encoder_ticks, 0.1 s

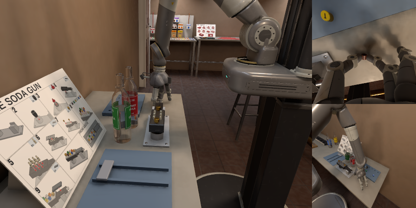R joints -3 42 -24 126 43 24 34, 456 -130 26, 1 0 -100, -20 -98 0, 10, tips 0 -18 175, 30 100 174, 0 16 177, -30 103 173. Torso joints 761. Base. Camera 298 879 451, 15 -91 -39, -98 -17 2
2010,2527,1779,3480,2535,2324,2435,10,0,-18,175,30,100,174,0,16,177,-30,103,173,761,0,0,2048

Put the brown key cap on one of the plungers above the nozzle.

1999,2515,1765,3485,2521,2337,2441,0,0,-10,172,30,97,176,0,7,174,-30,101,174,761,0,0,2048
